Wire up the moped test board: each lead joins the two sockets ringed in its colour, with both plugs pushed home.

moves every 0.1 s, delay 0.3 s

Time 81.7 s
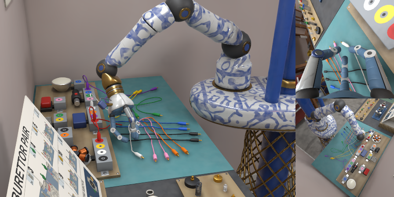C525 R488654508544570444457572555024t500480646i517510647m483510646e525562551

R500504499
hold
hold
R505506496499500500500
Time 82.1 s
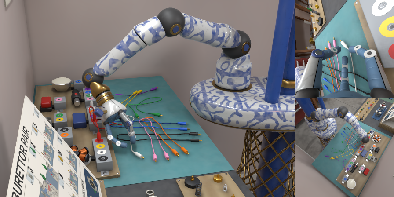C525 R487657507552567447453574548024t500480646i517510647m483510646e521569551

R509511492
R510513491500499499500
R508512492
R505514495500500500500
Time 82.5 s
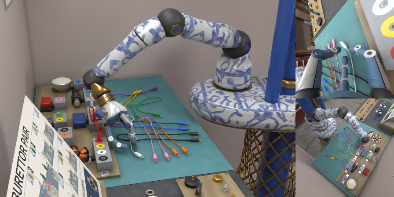C525 R489660506552567447453574548024t500480646i517510647m483510646e521570550

R503515497
R502513499
Ri502506502m498506502
Ri504508504m496508504
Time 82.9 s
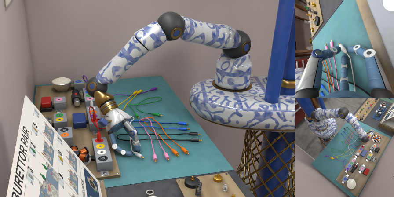C525 R491664504552567447453575547019t500480646i516504645m484504645e521573549

Ri505510505m495510505
Rt500495501i488501500m512501500
Ri480497489m520496489
Rt500496500
Ri489501494m510501494
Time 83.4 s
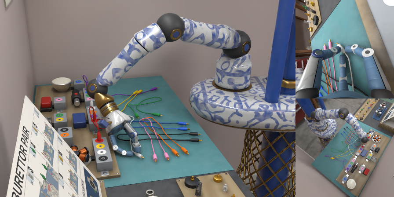C525 R491665504552567447453575547016t500479646i514500644m486500644e521573549

Ri489503496m510503496
hold
Ri490503496
hold
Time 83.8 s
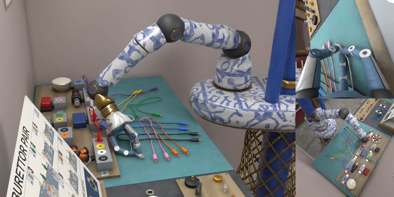C525 R492666503552567447453574547012t500475646i508496640m492497640e521573549

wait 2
Ri482497487m518497487
Ri480497486m520497486
hold
Ri481499488
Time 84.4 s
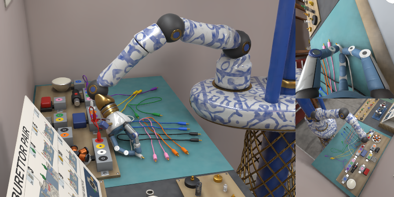C525 R492666503552567447453574547012t500475646i508496640m492497640e521573549

Rt500502500
Rm519498488
Rt500503499
hold
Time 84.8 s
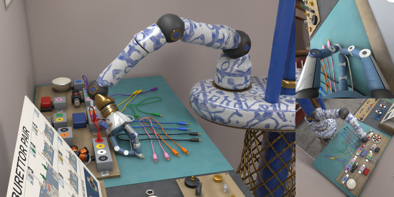C525 R492667503552567447453574547012t500475647i508495640m492496640e521573549

hold
R500490499
R499478498499499502500
R497466497495496515500
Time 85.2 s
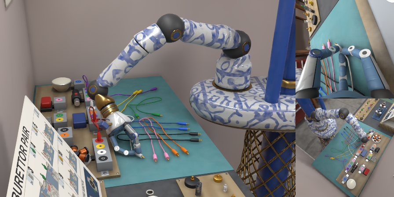C525 R492666503552567447453574547012t500476646i508496640m492496640e521573549

R495461496492491529500e530447499
R494462495492488536500
R493468494494486538500
R492472494497485539500
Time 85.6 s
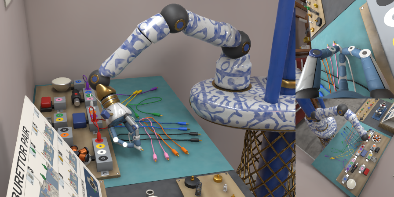C525 R490654502540573445435565539012t500476646i508496640m492496640e528559549

R491473493500485539500
R490475492503484538500
R488478491506484538500e533477501
R486480490509484537500
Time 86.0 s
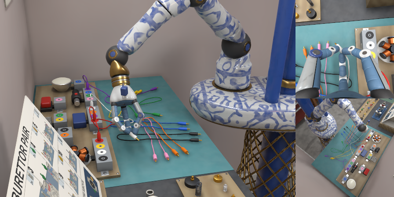C525 R485642499507583445404520519012t500476646i508496640m492496640e543540552

R484481488512484537500
R480486486515484536500
R477495484516486534500
R476511484516488529500
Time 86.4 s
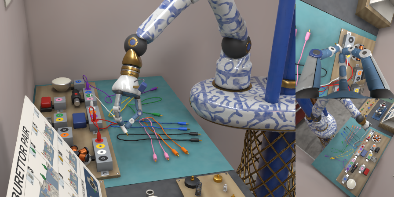C525 R479633495473584452406466494012t500476646i508496640m492496640e555532553

R479525486514491523500
R485528491508495513500
R492522496503499505500
R497512500
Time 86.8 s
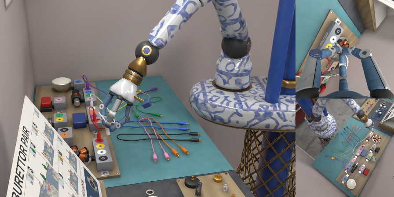C525 R468636489446575463432435467012t500476646i508496640m492496640e556537546

hold
R500501500
hold
R500501500
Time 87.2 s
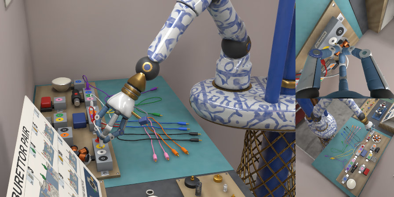C525 R466642488443574464435433465012t500476646i508496640m492496640e551540545

R500503501500500501500
R500505501499499502500
R500505501
R500504500500500501500
R501504499
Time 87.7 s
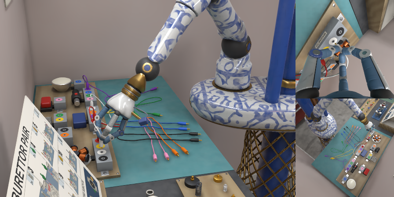C525 R466643488442573464436432465012t500476646i508496640m492496640e548540547

R501505500
R500505501
R500505500
hold
